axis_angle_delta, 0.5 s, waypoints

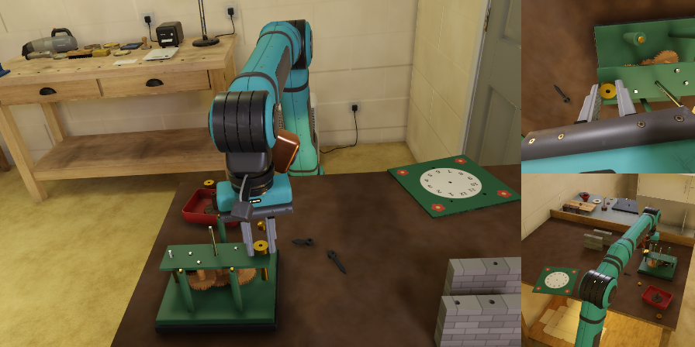R 831 20 1004, 0 0 -100, 28 -96 0, 24. Base. Camera 1335 164 1453, -83 -21 -51, -19 98 -10

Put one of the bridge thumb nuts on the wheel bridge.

position: 0.1 0.0 0.0; rotation: 0.00 0.00 1.00 40.1; gripper: 3.9
base: 0.0 0.0 0.0
